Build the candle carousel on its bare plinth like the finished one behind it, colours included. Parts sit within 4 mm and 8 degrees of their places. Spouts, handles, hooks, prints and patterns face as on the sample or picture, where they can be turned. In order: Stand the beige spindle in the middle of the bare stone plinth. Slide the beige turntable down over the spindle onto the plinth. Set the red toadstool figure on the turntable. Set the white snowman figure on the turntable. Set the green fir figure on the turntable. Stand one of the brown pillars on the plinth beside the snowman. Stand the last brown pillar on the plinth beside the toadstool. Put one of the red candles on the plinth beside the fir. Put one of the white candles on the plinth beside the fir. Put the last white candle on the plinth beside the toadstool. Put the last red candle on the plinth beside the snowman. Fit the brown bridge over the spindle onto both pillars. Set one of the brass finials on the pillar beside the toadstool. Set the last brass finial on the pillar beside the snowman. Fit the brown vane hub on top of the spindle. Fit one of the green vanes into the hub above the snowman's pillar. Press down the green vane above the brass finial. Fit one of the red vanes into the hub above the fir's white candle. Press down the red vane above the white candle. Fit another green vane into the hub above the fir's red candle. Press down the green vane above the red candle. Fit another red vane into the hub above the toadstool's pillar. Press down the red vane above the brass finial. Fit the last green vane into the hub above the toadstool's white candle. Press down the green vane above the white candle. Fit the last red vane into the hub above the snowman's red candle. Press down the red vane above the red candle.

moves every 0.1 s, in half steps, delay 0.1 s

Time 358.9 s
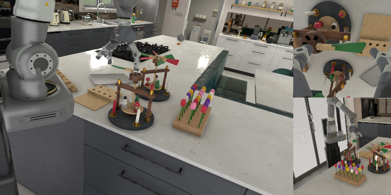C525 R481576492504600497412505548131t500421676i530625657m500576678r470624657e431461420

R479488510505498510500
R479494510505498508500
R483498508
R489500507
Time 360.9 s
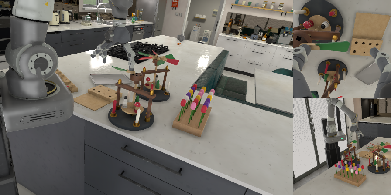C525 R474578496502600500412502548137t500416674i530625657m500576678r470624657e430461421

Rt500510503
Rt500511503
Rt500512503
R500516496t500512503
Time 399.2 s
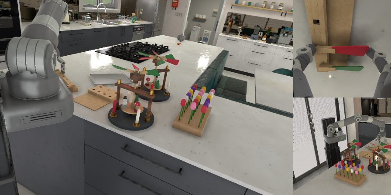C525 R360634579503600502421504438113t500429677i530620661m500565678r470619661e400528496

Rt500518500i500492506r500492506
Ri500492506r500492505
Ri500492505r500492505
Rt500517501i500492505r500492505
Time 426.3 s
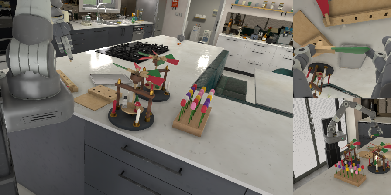C525 R398589552525596509462501593113t500429676i530595676m500565678r470595676e403478460

R555474454499562497500
R555472454498562499500
R558474454498562499500
R559474455498562499500
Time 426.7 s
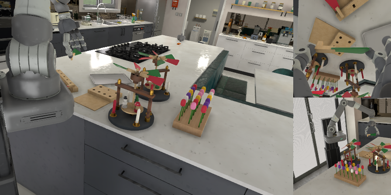C525 R410583541527596497510501600113t500429676i530595676m500565678r470595676e405474455

R557476455498562499500
R558476454498562499500
R561476453498562499500
R561476453498562499500
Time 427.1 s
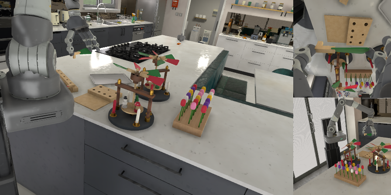C525 R423577531523596484555501583113t500429676i530595676m500565678r470595676e409471451

R559478452498562499500
R559478452498562499500
R559478452497562501500
R562478451497562501500
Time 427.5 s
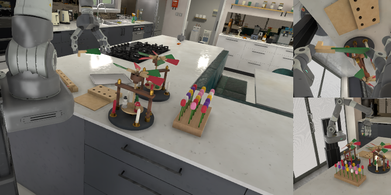C525 R436572520513596475588501547113t500429676i530595676m500565678r470595676e414469447

R563480450498562499500
R560482450498560499500
R563482450498560499500
R564482448497562501500
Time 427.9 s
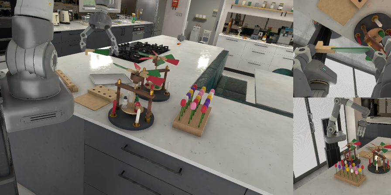C525 R449568509499596471600501501113t500429676i530595676m500565678r470595676e419466442

R564482448497562501500
R565486446498562499500
R563488445498560499500
R564486444497560501500e512496484
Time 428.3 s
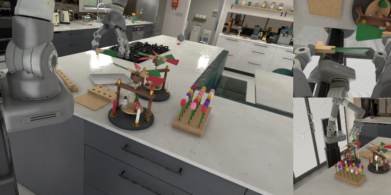C525 R463564497486595474589501454113t500429676i530595676m500565678r470595676e424465436

R567488443497562501500
R569492444498560499500
R569496440500560500500
R571498436500560500500
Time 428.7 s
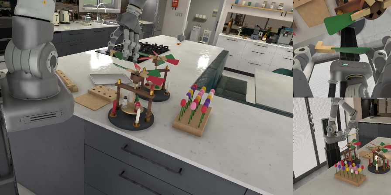C525 R478562485474595482557500418113t500429676i530595676m500565678r470595676e428464433

R574504436498558499500
R574514436497552501500
R567528443500540500500
R555544454500524500500
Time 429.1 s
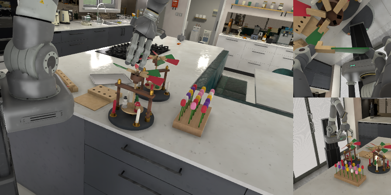C525 R494563471468595495516500401113t500429676i530595676m500565678r470595676e433464432

R536546469500510500500
R519542486
R506528494499500497500
hold
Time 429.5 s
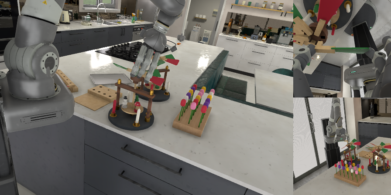C525 R502572464467594499505500400113t500429676i530595676m500565678r470595676e439467438

hold
hold
hold
hold
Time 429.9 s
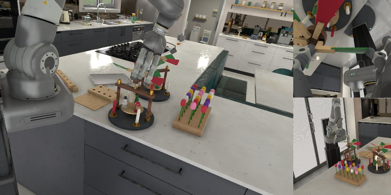C525 R503574464468595499505500400113t500429676i530595676m500565678r470595676e439467438

R500504500
R500508500501500503500
R500510500
R500510500
R496510495505502496500
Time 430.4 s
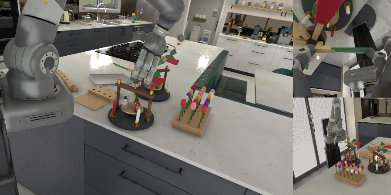C525 R503575464467594499505500400113t500429676i530595676m500565678r470595676e439468439

R494510494510502492500
R496512495509500494500
R498514496505500496500
R499514502
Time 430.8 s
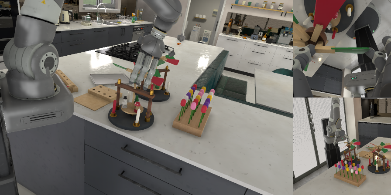C525 R502578463471595504504505400113t500429676i530595676m500565678r470595676e438466436

R497512501e500504512
R498510499
R500506500
hold
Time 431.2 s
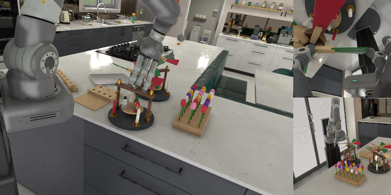C525 R501580463471596506504507400112t500429676i530595676m500565678r470595676e438466436

hold
hold
Rt500513501m500479500
R500500500t500504501m500493501
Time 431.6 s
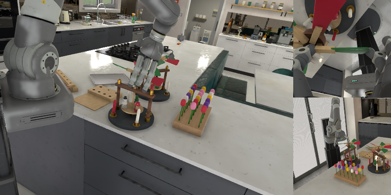C525 R502580463471596505504507400113t500428676i530595676m500565678r470595676e438466436

Rt500499500m500501500
Rt500498500m500502500
Rt500497501m500503500
R502498501t500496501m500504500
R500494500t500493500i500514492m500509500r500514492
R498490499t500495500i500519489r500520489
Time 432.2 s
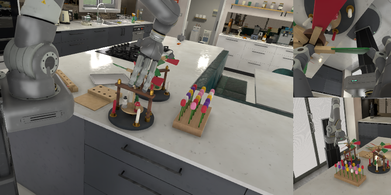C525 R502580463471596505504506400121t500425676i530595676m500569678r470595676e438467437

R499484497499500494500t500498499i500520488m500505500r500520488
R499480494497500486500i500517488r500516489
R496478488494500480500t500501500i500512491r500511491
R496478481491500473500t500501500
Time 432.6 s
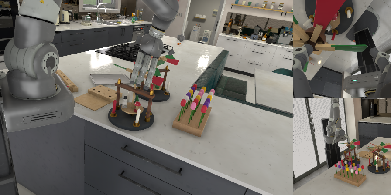C525 R502577462476597504504505400132t500421676i530617664m500576678r470617664e434464432

R496484476490500470500i500504497r500504497
R496490476492502471500r500502498
R498496480495500482500
R501500487499500494500
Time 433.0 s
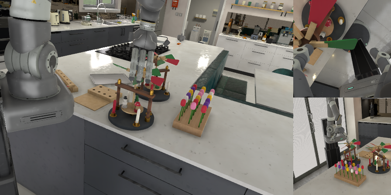C525 R501573457497600498504498400131t500422676i530624658m500576678r470624657e427460413

R502502494i500502498
hold
hold
hold
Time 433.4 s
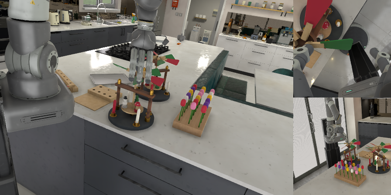C525 R501573455500600497504497400130t500422676i530623659m500576678r470624657e427460410

hold
hold
R502504497498500499500
R504508493
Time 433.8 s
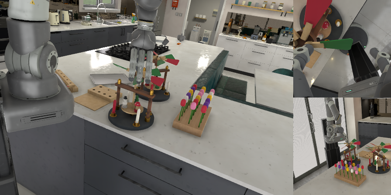C525 R501573455500600497504497400130t500422676i530623659m500576678r470624657e427460410

R503512495
R499514497501500498500
R497518498
R497520498
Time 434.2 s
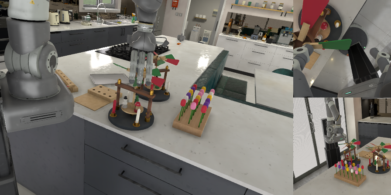C525 R502575454500600498504498400131t500422676i530623659m500576678r470624657e427460410

R497522498
R499522497
R498524496
R498524499i500503497
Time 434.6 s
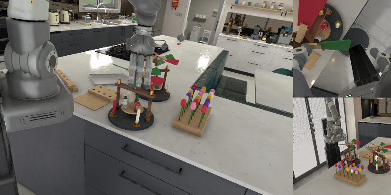C525 R501578454501600500504500400134t500419675i530623659m500576678r470624657e427460410

R499522502t500505502
Rt500507502
Rt500508503
Rt500509503
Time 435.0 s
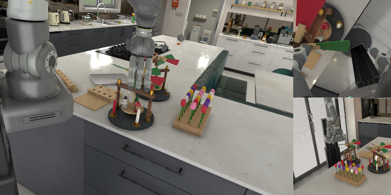C525 R501578453501600503504503400136t500417674i530622659m500576678r470624657e427460409

Rt500509503
R498516503t500510503
R498512506t500510503
R498506506t500511503
R498502506
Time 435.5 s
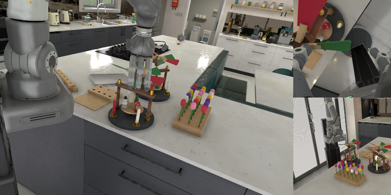C525 R501578454501600503504503400133t500420675i530622659m500576678r470624657e427460409

R498494506
R500484504
R497466505493494500500t500502501
R491452506496486500500t500496499
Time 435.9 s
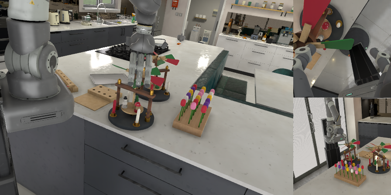C525 R501575455501600498504498400124t500428678i530622659m500576678r470624657e427460408

R481454512498470499500t500494498
R471466520498454499500
R466476528499444497500t500496499
R463484529501440498500e505502458
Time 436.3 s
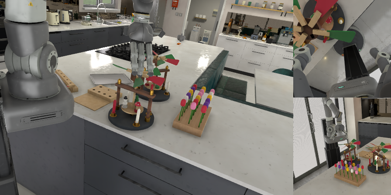C525 R497566458502600498526497404129t500424676i530622659m500576678r470624657e426460401

R461490527503438499500
R462496526503438499500
R462498526503438499500
R460500529503438499500
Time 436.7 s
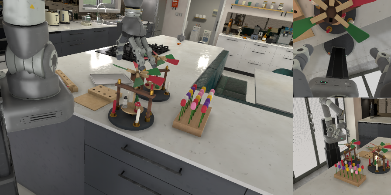C525 R489564464505600501568497426131t500421676i530622659m500576678r470624657e427460392

R463502529503438499500
R463502529502438501500e500502496
R463504529503438502500e501502498
R461506527503440502500
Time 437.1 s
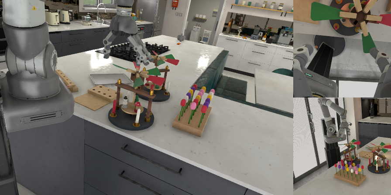C525 R480564470504600504594498467131t500421676i530622659m500576678r470624657e427461389

R462506526503440502500e500498504
R464508527504438500500e498498511
R463508529503438502500e504498512
R462510530503438502500e509498515
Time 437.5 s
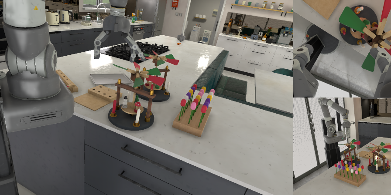C525 R472565477501600508599498514131t500421676i530622659m500576678r470624657e428461390

R465510530503438502500e507498519
R463510529502438504500e504498524
R460512529502438504500e502498530
R462512530502440504500
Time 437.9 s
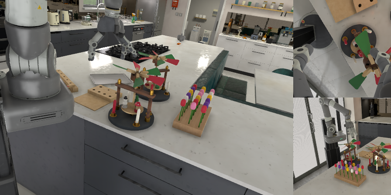C525 R463568483495600508581500559131t500421676i530622659m500576678r470624657e429460395

R462512530501440503500
R463514529501438503500
R462516530502438504500
R462516530502438504500
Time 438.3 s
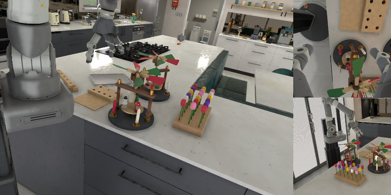C525 R455571490490599504544501590131t500421676i530622659m500576678r470624657e427460404

R462516530501438503500
R461516532500438504500
R461518532500438504500
R459520531498438503500
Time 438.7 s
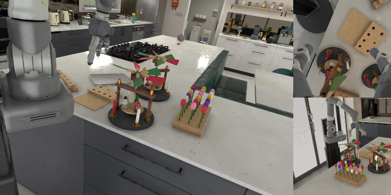C525 R446574497486599499497501600131t500421676i530622659m500576678r470624657e421460417

R459520531499438502500
R459520531499438502500e467514555
R459522531498438503500
R458524533498438503500
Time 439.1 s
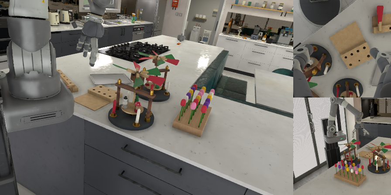C525 R437579503487599490451502587131t500421676i530622659m500576678r470624657e414462430

R460524534498440503500
R458524533499438502500
R456526531497438501500
R455528533497438501500e472522541
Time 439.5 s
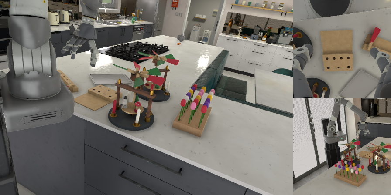C525 R427584511492598483416502554131t500421676i530622659m500576678r470624657e409466441

R455532533497438501500e470524540
R452534534497440501500e474524538
R452536534497440501500e475524536
R454538535498438499500e473526535
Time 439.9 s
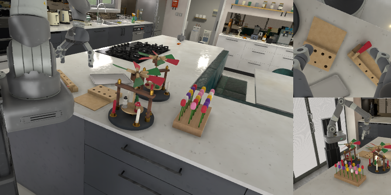C525 R417591518501597478400503508131t500421676i530622659m500576678r470624657e402472450

R451544535498440499500e470528536
R449552536498440499500e469532537
R448562538500444500500e468538539
R449572536500452500500
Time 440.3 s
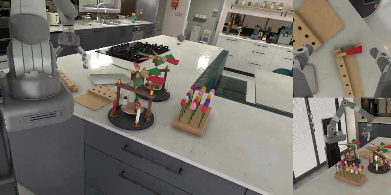C525 R406601526512597478408503461131t500421676i530622659m500576678r470624657e396479459

R457578530500470500500
R469576523502486501500
R485560512
R495540504
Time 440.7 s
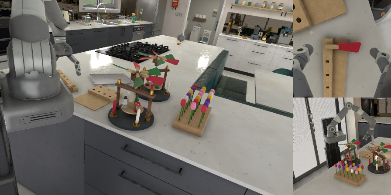C525 R397618533518597481421503439131t500421676i530622659m500576678r470624657e390489469

R500518500
hold
hold
hold
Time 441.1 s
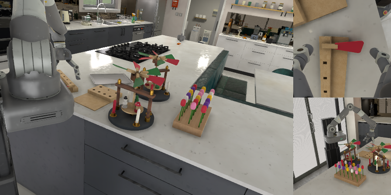C525 R396623534517597482421503439131t500421676i530622659m500576678r470624657e389492471

R500514500
R500528500501500498500e487516509
R500538500e485520512
R499540497e490520515
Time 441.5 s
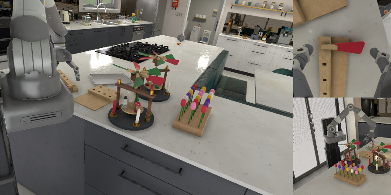C525 R396626534518597482420503439131t500421676i530622659m500576678r470624657e388494472

R501532498
R503522499
R500510500
hold
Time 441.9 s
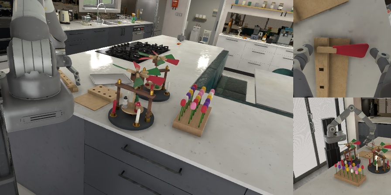C525 R396634534518597482421504439131t500421676i530622659m500576678r470624657e387497475

R500500500
Rt500506500i500502498m500496500
Rt500513500m500488500
Rm500488500
Rm500495500
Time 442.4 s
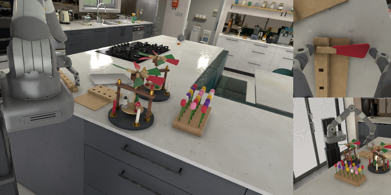C525 R396634534518597483421504439122t500426676i530622660m500572678r470624657e387498476

Rt500497501m500496501
Rt500502501i500500499m500485501r500497503
Rt500510502i500496503m500475501r500494505
Rt500514501i500493505m500474500r500493506
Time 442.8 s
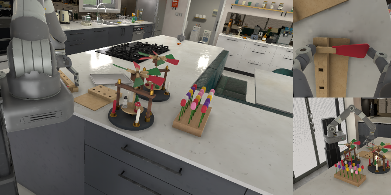C525 R396634534518597483421504439116t500428676i530621661m500567678r470624657e387498476

Rt500519501i500494505m500473499r500492506
Ri500496503r500492506
Rr500492506
Ri500498501r500492505
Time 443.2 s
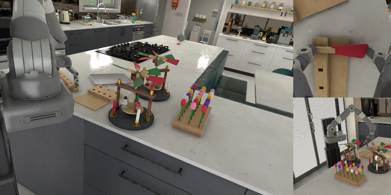C525 R396634534518597483421504439113t500429676i530610669m500565678r470614665e387498476

Rm500472499r500492505
R501498498r500492505
R501486498i500496502r500492505
R500472500i500495503r500492504
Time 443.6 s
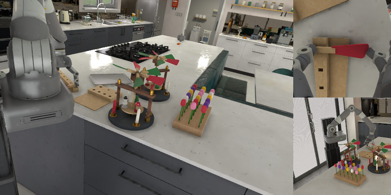C525 R396634534518597483421504439113t500429676i530608670m500565678r470605671e387497475

R500454500i500495503r500493503
R501438498500502500500i500495503r500495502
R509420494e512456463
R519408486e516450453
